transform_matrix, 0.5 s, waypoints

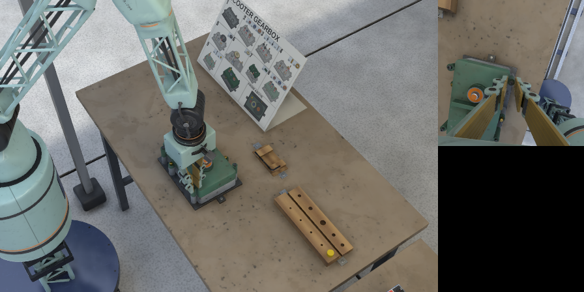R 464 -311 111, 0 0 -100, -99 -11 0, 18. Camera 6 -1146 1547, 33 50 -80, 84 -55 0
matrix: 0.109 -0.994 0.002 0.464 -0.994 -0.109 0.002 -0.311 -0.002 -0.003 -1.000 0.111; gripper: 0.018

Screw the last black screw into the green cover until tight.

matrix: 0.105 -0.994 0.002 0.464 -0.994 -0.105 0.002 -0.311 -0.002 -0.002 -1.000 0.111; gripper: 0.000
